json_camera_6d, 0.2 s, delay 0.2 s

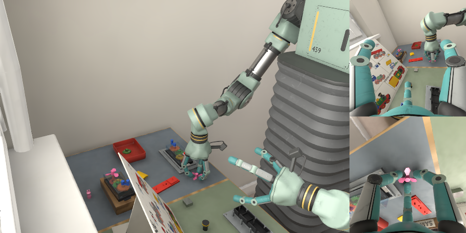R 83 212 1114, -1 88 47, -42 42 -81, 28, tips 0 -22 146, 19 11 146, -19 11 147. L 182 141 786, -75 -26 61, 64 -54 55, 142, tips 0 82 147, 71 -41 147, -71 -41 147. Base. Camera 723, 1 -88 -47
{"right": {"position": [0.083, 0.212, 1.114], "rotation": [0.909, 0.205, -0.362, -0.416, 0.421, -0.806], "gripper": 0.028, "thumb": [0.000, -0.022, 0.146], "index": [0.019, 0.011, 0.146], "middle": [-0.019, 0.011, 0.147]}, "left": {"position": [0.182, 0.141, 0.786], "rotation": [-0.192, -0.801, -0.568, 0.636, -0.542, 0.549], "gripper": 0.142, "thumb": [0.000, 0.082, 0.147], "index": [0.071, -0.041, 0.147], "middle": [-0.071, -0.041, 0.147]}, "base": [0.000, 0.000, 0.000]}

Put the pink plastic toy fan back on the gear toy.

{"right": {"position": [0.083, 0.213, 1.115], "rotation": [0.910, 0.206, -0.360, -0.415, 0.420, -0.807], "gripper": 0.019, "thumb": [0.000, -0.018, 0.146], "index": [0.016, 0.009, 0.146], "middle": [-0.015, 0.009, 0.146]}, "left": {"position": [0.182, 0.141, 0.786], "rotation": [-0.192, -0.800, -0.568, 0.636, -0.542, 0.549], "gripper": 0.142, "thumb": [0.000, 0.082, 0.147], "index": [0.071, -0.041, 0.147], "middle": [-0.071, -0.041, 0.147]}, "base": [0.000, 0.000, 0.000]}
